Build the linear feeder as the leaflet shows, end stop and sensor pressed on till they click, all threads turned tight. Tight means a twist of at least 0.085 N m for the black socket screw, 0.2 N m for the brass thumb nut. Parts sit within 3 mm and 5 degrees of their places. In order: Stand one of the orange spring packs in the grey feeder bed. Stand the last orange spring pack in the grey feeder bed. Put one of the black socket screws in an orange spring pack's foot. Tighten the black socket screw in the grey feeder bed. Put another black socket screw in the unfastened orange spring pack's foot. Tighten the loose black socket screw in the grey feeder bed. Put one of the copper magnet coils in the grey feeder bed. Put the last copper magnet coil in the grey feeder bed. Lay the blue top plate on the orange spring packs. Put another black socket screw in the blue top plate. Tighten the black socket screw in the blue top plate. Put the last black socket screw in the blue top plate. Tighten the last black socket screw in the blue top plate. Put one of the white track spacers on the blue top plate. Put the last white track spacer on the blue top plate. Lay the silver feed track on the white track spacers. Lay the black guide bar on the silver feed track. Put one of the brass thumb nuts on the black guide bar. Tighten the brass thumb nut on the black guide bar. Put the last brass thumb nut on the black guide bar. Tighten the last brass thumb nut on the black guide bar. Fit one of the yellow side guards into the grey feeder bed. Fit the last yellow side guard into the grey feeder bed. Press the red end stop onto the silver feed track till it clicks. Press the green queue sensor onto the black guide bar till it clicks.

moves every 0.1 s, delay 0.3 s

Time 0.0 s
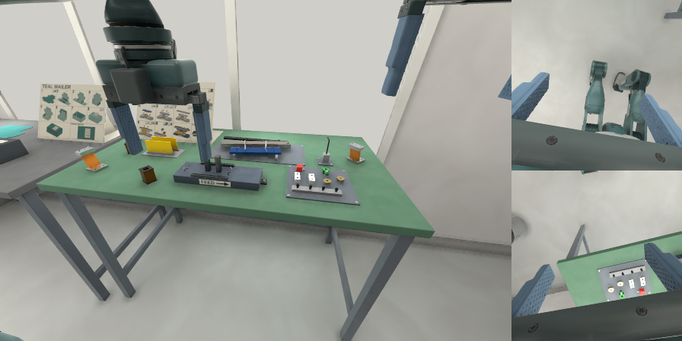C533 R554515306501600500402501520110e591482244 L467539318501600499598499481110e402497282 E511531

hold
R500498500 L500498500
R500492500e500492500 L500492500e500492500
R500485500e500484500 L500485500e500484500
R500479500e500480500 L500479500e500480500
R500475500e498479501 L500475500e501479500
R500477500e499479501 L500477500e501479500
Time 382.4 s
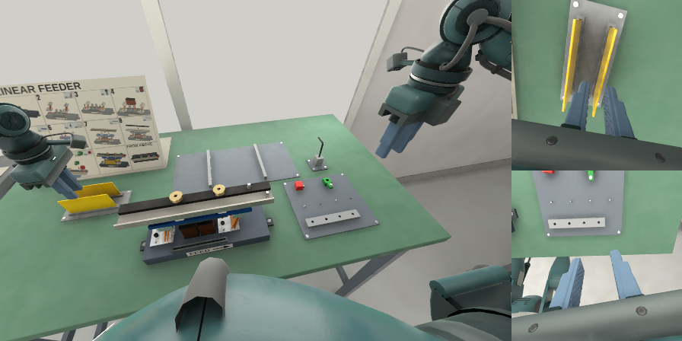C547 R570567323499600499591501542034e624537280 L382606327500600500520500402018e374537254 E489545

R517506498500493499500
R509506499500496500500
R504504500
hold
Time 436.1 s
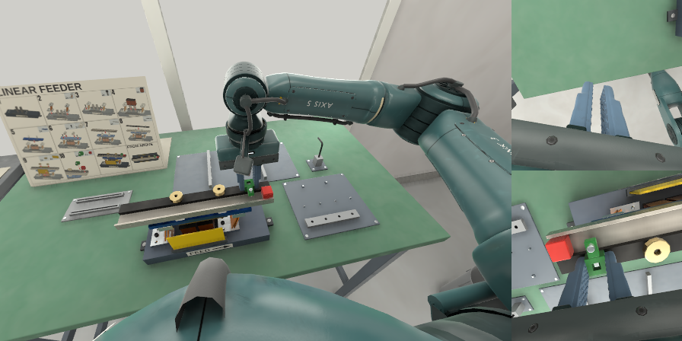C546 R496588319499600501402499479021e571543320 L385570281500600500597500476011e366539213 E489545

hold
R501518500
R501516500
R500513500
R500510500
R500507500
R500504500
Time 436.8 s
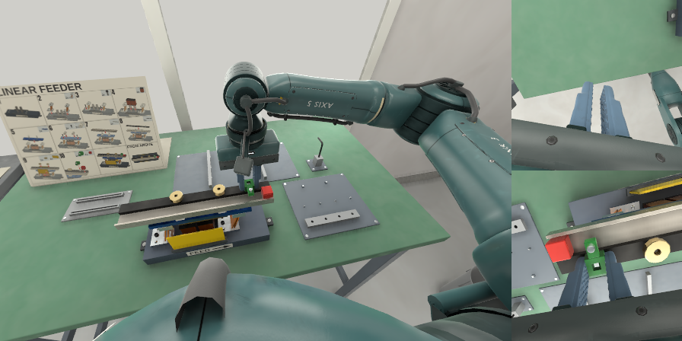C546 R496588319499600501402500479021e572543319 L385570281500600500597500476011e366539213 E489545

R500501500
R500499500
hold
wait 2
R500499500499500499510
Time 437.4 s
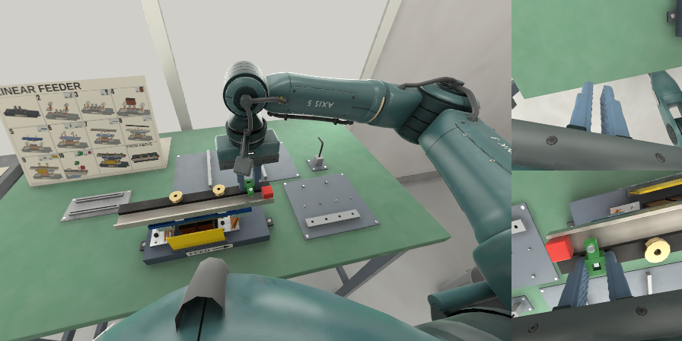C547 R496587318499600501402500479021e572543319 L385570281500600500597499476011e366539213 E489545

R500499500499500499509
R500499499
hold
R500497500
R500492500
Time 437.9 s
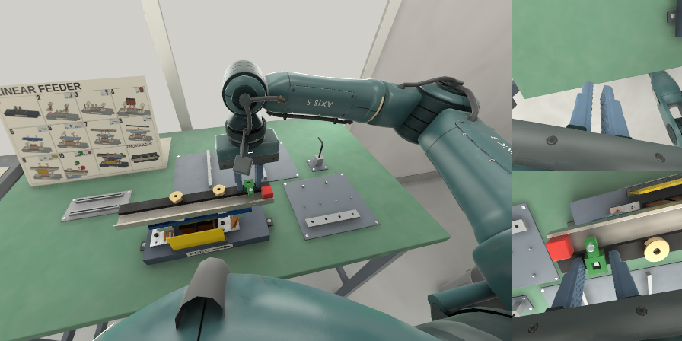C547 R496587318500600501402500479030e571543319 L385570281500600500597499476011e367539213 E489545

R503485500499503500500
R509480500500507500500e508487498
R517479500500514500500e517478495
R526482500500522500500e525480492
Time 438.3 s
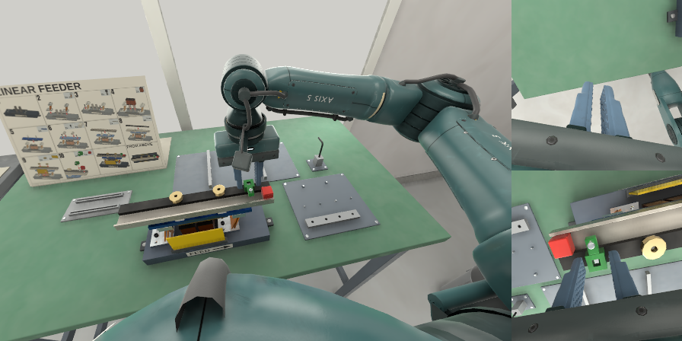C547 R496584318500600500402500480030e571542319 L385570281500600500597499476011e367539213 E489545

R531485501500527500500e532486489
R534488501500529500500e531494488
R534490501500530500500e533496486
R534491502500531500500
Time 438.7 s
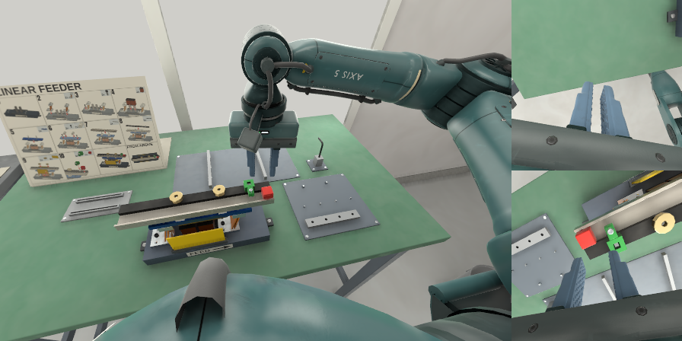C547 R505576318500600500400500506030e578535317 L385570281501600500597499476011e367539213 E489545

R534492503500531499500
R534493505499530499500
R534494506500530500500
R534495506500530500500
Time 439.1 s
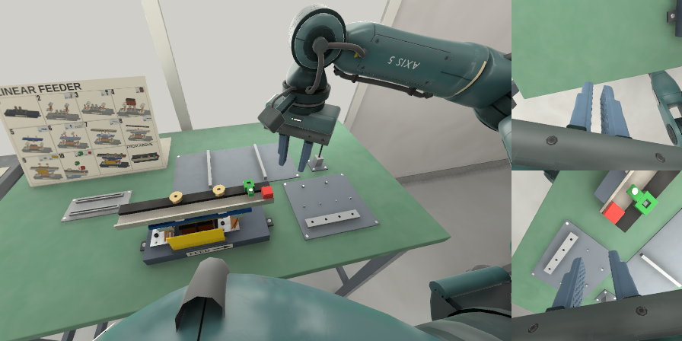C547 R520571319500600500414500550030e592532311 L385570281500600500597499476011e366539213 E489545

R534495506500530499500
R534496506500530499500
R535496505500530500500
R536497503500530500500
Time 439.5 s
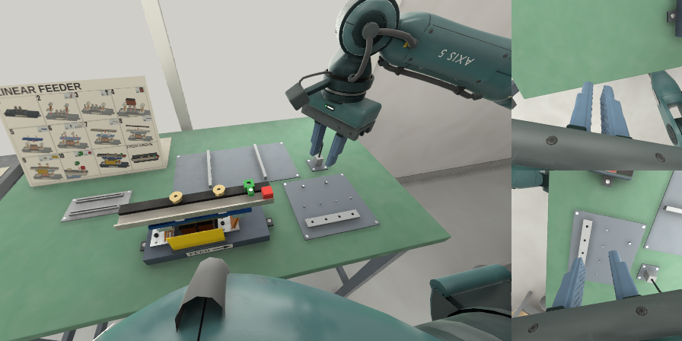C547 R536569322500600500445500584030e605532302 L385570281500600500597499476011e366539212 E489545

R536498502500529500500
R535498501500529499500
R536498499500529499500
R536499498500529500500
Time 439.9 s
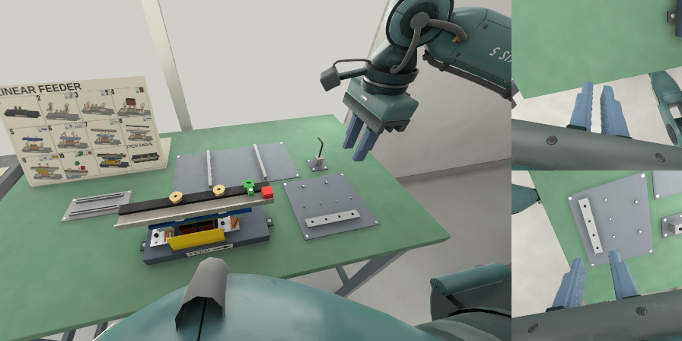C547 R551567324500600500489500599030e615533292 L385570281501600500597499476011e366539212 E489545

R535500496500530500500
R534501495500530499500
R533501495500529499500
R530502495500526500500
